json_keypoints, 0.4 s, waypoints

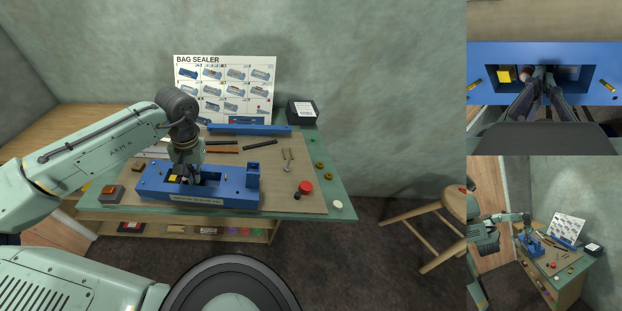R 570 103 72, 0 1 -100, -14 -99 -1, 3. Base. Camera 236 -3 520, 69 -2 -73, -4 -100 0
{"arm": {"points": [570.3, 102.1, 192.2, 571.9, 114.4, 72.3, 568.6, 91.4, 72.1]}, "base": [0.0, 0.0, 0.000]}

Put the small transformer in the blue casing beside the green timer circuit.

{"arm": {"points": [570.3, 102.2, 206.1, 573.0, 121.8, 86.3, 567.6, 84.0, 86.0]}, "base": [-0.2, 0.1, 0.000]}
